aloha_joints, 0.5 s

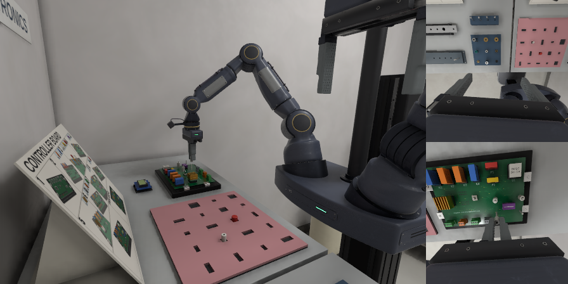R joints 25 25 4 97 -25 53 -13, 440 -394 77, 0 0 -100, 10 -99 0, 11. L joints -11 4 -4 81 -20 98 4, 392 289 358, 0 0 -100, 0 -100 0, 110. Torso joints 530. Base. Camera 686 510 347, -35 -91 -21, -94 35 1
[-0.187, 0.066, -0.070, 1.406, -0.346, 1.704, 0.076, 1.00, 0.432, 0.442, 0.062, 1.687, -0.441, 0.930, -0.228, 0.10, 0.530, 0.000, 0.000, 0.000]

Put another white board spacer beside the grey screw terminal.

[-0.187, 0.066, -0.070, 1.406, -0.346, 1.705, 0.077, 1.00, 0.428, 0.450, 0.059, 1.691, -0.446, 0.919, -0.218, 0.00, 0.530, 0.000, 0.000, 0.000]
